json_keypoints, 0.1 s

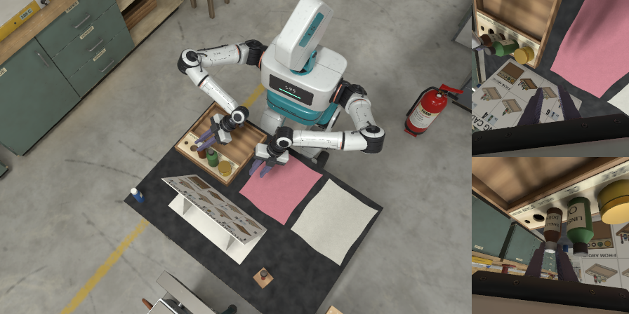R 503 -254 143, 56 -52 -64, 68 74 0, 25. L 508 45 201, 35 -25 -90, -39 84 -38, 35. Base. Camera 1022 340 1698, -32 -25 -91, -52 85 -5
{"right": {"points": [434.9, -191.6, 219.7, 487.6, -270.3, 142.7, 517.8, -237.2, 142.6]}, "left": {"points": [465.4, 74.4, 308.9, 497.0, 68.1, 190.1, 518.7, 21.8, 211.2]}, "base": [0.0, 0.0, 0.000]}

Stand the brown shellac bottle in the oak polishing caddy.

{"right": {"points": [434.9, -191.8, 219.9, 484.1, -274.1, 142.7, 521.2, -233.7, 142.7]}, "base": [-0.1, 0.0, 0.000]}
